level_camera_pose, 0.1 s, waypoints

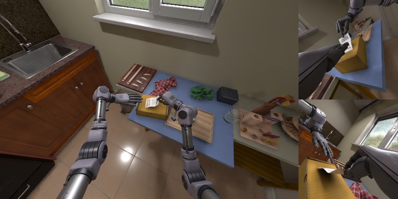R 69 562 407, -47 74 48, -49 -67 55, 0, tips 14 39 125, 21 49 125, 5 45 67, -12 42 59, -27 39 53. L -144 638 401, 32 95 7, -92 32 -21, 29, tips 56 -104 74, 30 -143 97, 5 -153 102, -20 -144 98, -44 -122 85. Base. Head -6 54. Camera 718, 0 81 59, 100 0 0
R517641352453574548451433555000t500500500i500500500m500500500r500500500l500500500 L464659350532595507408532479029t500500500i500500500m500500500r500500500l500500500 B500500500 E500500

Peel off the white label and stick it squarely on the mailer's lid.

R518642352453574549450432554000t502505498i500493498r500500499 L464660350531595508408532478029i500501500
